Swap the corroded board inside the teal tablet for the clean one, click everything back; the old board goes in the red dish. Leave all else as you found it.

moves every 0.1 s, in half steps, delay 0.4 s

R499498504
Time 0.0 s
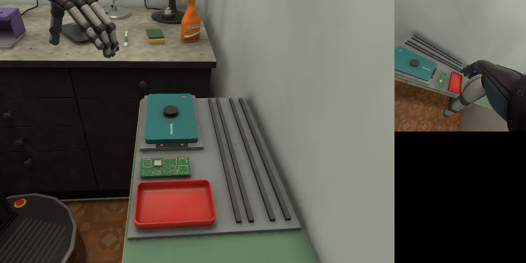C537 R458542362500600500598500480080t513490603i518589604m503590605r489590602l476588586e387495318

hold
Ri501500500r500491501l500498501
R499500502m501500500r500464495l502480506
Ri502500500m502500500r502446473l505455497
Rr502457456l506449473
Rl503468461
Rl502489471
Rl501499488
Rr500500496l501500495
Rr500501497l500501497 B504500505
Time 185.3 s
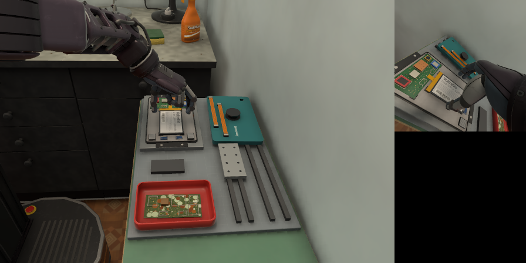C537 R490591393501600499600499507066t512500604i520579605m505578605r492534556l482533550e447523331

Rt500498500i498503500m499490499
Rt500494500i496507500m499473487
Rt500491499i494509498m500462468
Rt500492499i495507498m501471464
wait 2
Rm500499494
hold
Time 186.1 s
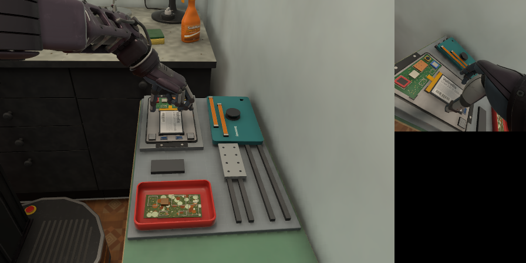C537 R490591393501600499600499507061t512494604i516586605m504550591r492534556l482533550e447523331

R504500508t501508501i500492500m500500497
R515500518t501511497i500488495
R530500534t500512494i500488492
R546500550501502498500t500512488i500489487
R559502561t500512489i500490491e524506572
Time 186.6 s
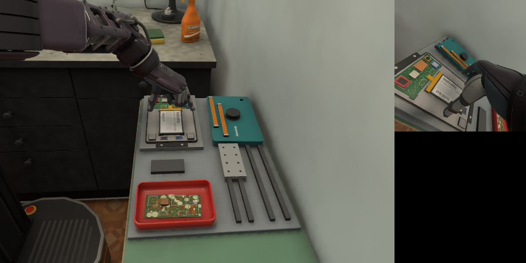C537 R490591393501600499600499507060t512490603i513588604m505537564r492534556l482533550e447523331

R565504567501502498500t501512492i501490495
R566502565501502496500t501510497i501490499
R561500562t501511499i502488500
R550500551t500506500i500499500
R534500537t500503499i500498499m500500498r500500499l500500499
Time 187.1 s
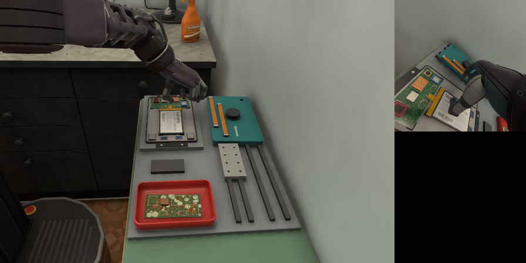C537 R499591402501600500600499506032t513508594i513568593m505537563r492534556l482533550e451524341

R519500524t500503500i500496500m500500499r500499500l501500500
R509500512t500498500i501495499
R504500506t500502499i501492498m500500499r500500498l500500499
Rt500503500i500499500m500500501r500501500l500500501
Rt501504500i500500501l500500501
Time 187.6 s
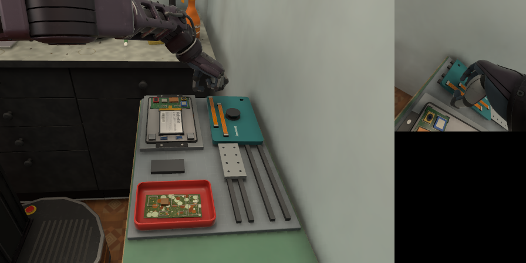C537 R513592416502600500600498505014t514521591i514559592m505537562r492534555l482533550e455529358

R497498501t500501499i500499500m500500501r500500501l500500501
Rt501504498i501494498m500500498r500500498l500500498
Rt500500499i500499500m499500500r500499500l500500499
Rt500500501i499502501m500500501r500500501l500500501
Rl500500501
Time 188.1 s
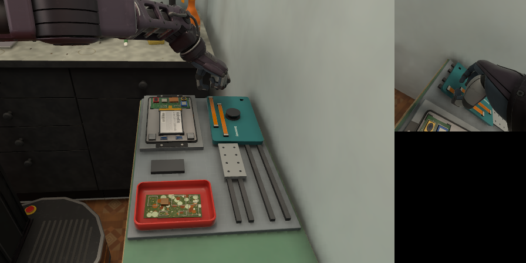C537 R515592417503600500600497506008t514524590i515553591m505537562r492534555l482533550e455530360

hold
R497502501i500501500
R497516501
R497534501499500497500
R497536501
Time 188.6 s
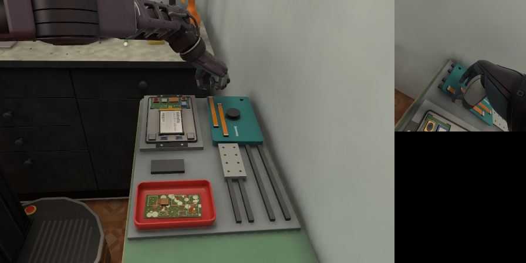C537 R515592417503600500600497506006t514525590i515552591m505537563r492534556l482533550e455530360

R497530501
R497516501e500502506
Re501500504
R497500501
hold
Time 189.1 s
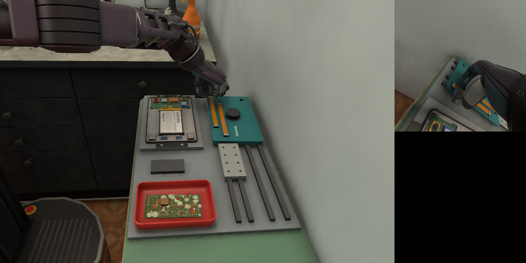C537 R515598417504600500600496506007t514525590i515553591m505537563r492534556l482533550e455533361

hold
Rt500505500i500495500
hold
hold
Rt500503500i500495500
Ri500495500
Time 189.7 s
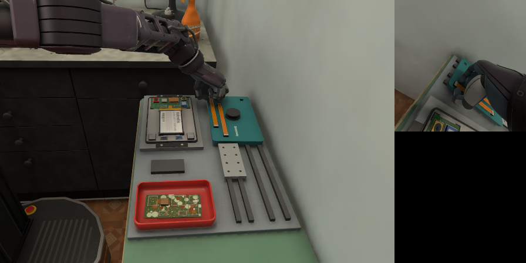C537 R515600417504600500600496506007t514525590i515553591m505537563r492534556l482533550e455534361

Rt500502500i501495500
Rt500499499i500499499m500500499r500500499
Rl500500499
Rm500500498r500500498
hold
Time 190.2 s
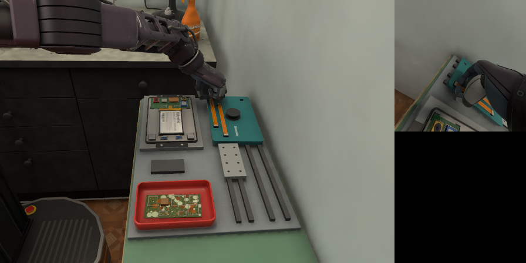C537 R515599417504600500600496506000t514530591i515547592m505537563r492534556l482533550e455534361

hold
hold
R497496501
R497494501
R497490501
